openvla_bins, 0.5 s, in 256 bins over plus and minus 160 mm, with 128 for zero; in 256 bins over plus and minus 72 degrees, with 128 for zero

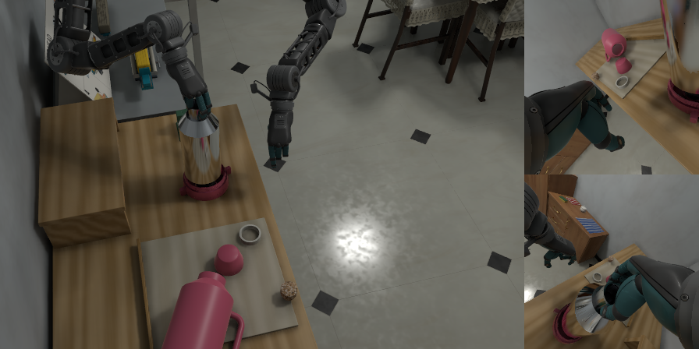R -168 -172 1415, 0 66 75, 57 62 -54, 39, tips 15 18 125, 24 71 125, 7 72 125, -10 44 55. L 36 -55 1555, 0 66 75, 7 -75 66, 38, tips 15 -10 124, 15 -83 125, 6 -44 74, -10 -41 66. Base. Camera 1263, 0 -66 -75

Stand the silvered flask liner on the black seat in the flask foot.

128 142 144 128 128 128 63 127 117 131 129 134 130 128 133 130 128 128 128 128 128 128 128 128 128 101 128 128 128 128 128 128 128 128 128 128 128 128 128 128 128
